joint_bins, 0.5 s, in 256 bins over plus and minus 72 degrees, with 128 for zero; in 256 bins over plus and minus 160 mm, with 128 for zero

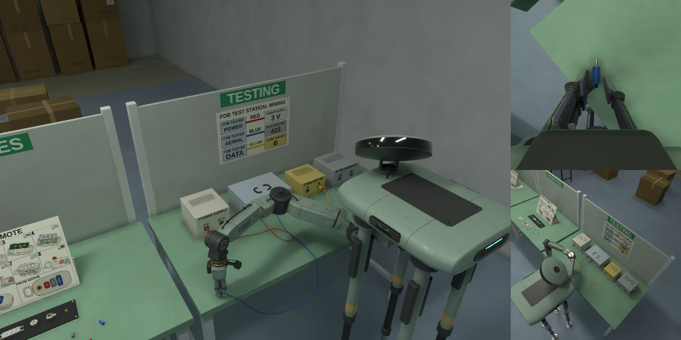R joints -34 102 -92 78 102 -90 52, 392 575 827, 0 0 -100, 87 -50 0, 27. Torso joints 573. Base. Camera -576 972 1966, 75 -44 -50, -52 -86 -2

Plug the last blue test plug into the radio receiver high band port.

128 127 128 128 127 129 128 57 128 128 128 128
